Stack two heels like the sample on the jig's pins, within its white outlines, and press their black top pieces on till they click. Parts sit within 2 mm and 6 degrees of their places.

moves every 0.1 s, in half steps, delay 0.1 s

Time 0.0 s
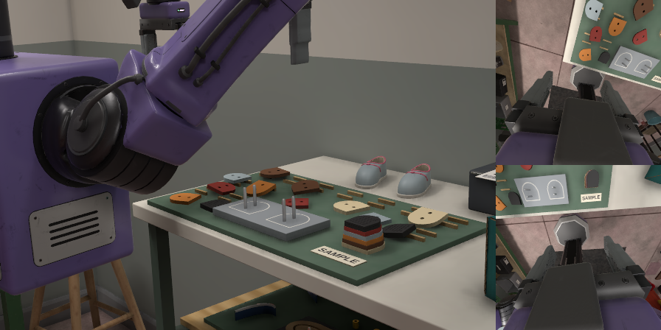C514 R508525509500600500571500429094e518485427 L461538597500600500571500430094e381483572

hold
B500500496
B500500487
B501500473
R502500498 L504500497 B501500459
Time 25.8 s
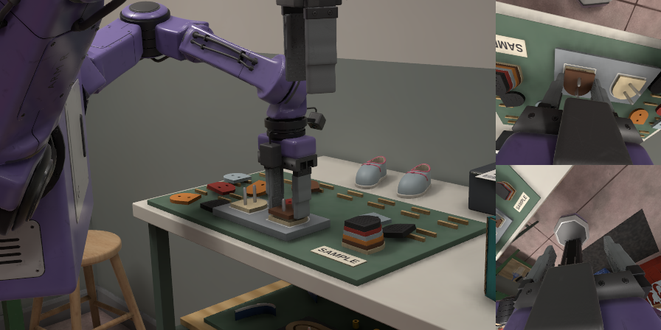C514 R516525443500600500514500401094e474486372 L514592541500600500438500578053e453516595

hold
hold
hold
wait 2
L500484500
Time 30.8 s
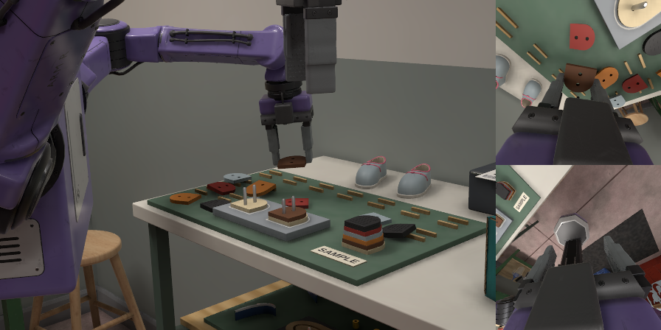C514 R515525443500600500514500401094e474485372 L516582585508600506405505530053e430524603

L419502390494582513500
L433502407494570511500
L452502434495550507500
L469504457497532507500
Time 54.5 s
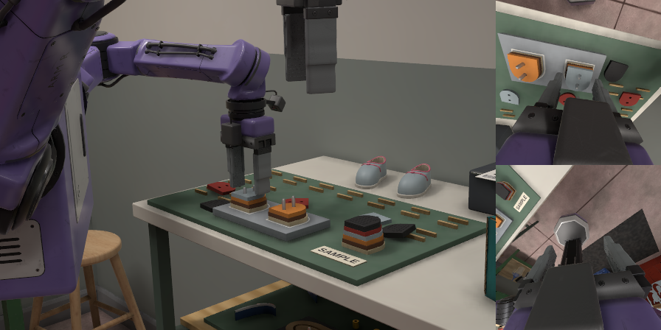C514 R515525443500600500514500401094e474485372 L498585561500600500437500578060e426528604

L523478491500502500500
L544490487500504500500
L571500478500508500500
L596502471500510500503
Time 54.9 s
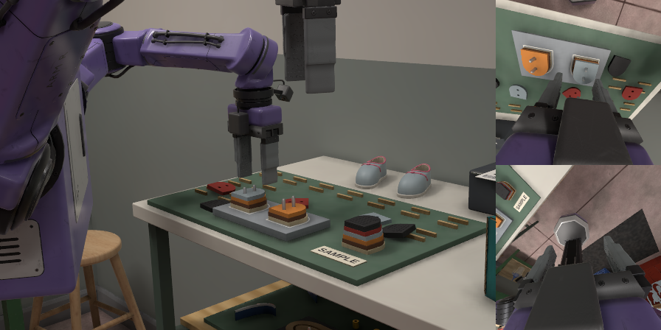C514 R515525443500600500514500401094e474485372 L505582559500600500439500579060e433522602

L623506461500512500500e621450452
L640512456500512498500
L646520453500512498500
L640526454499512496500
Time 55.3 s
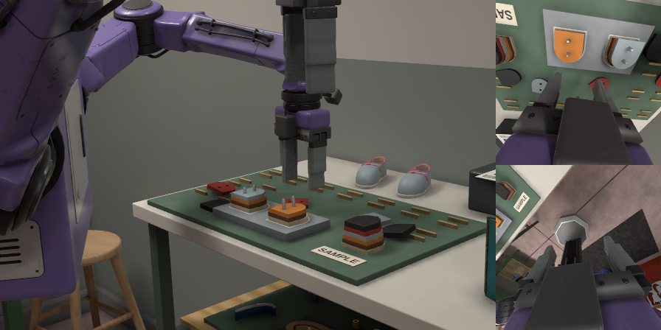C514 R516525443500600500514500401094e474486372 L528584552499600501445499583063e456514592

L621528460500510498500
L598528468499510496500
L569520478e555520457
L544514487499504496500e532520475
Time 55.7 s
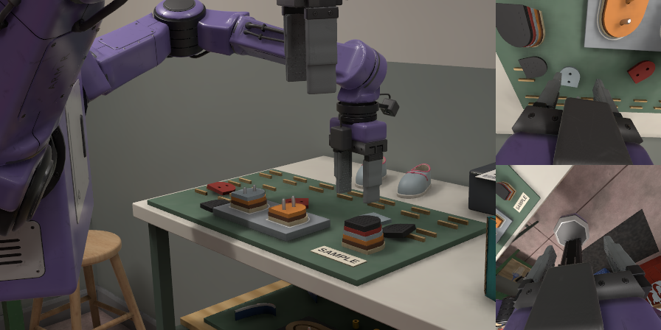C514 R516525443500600500514500401094e474486372 L547589546500600500450499586063e472516580

L521508494
hold
hold
hold
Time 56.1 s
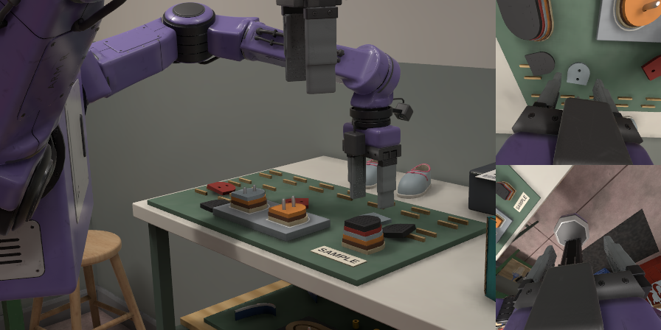C514 R515525443500600500514500401094e474486372 L549590545501600500450500587063e474517578

L500498502
hold
L500506502
L500520502500500502500
L500532502
L502540502
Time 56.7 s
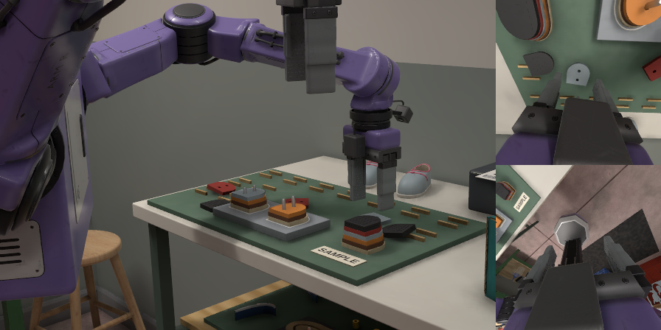C514 R515525443500600500514500401094e474486372 L550593545500600500450500587063e475519578

L500538500
L500530500
L500518498
hold
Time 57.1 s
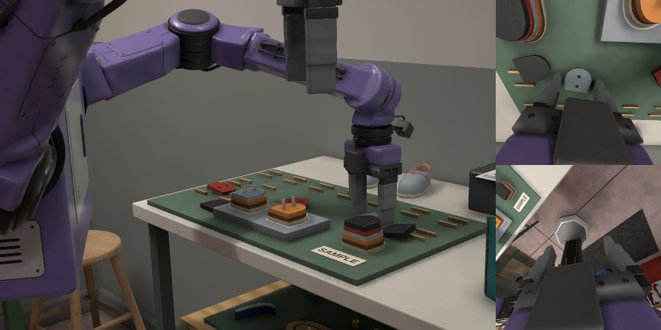C514 R516525443500600500514500401094e474486372 L550598545500600500450499587063e476521578

L500502500500500500475
hold
hold
hold
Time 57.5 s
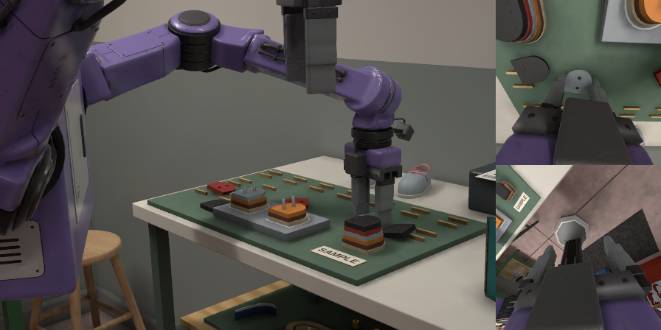C514 R515525443500600500514500401094e474486372 L550599545500600500450499587048e476521578

L498484498500496500500
L496456499500490500500
L491426498500476500500
L483410497500460500500e477454507
L475422497500440500500e475454507
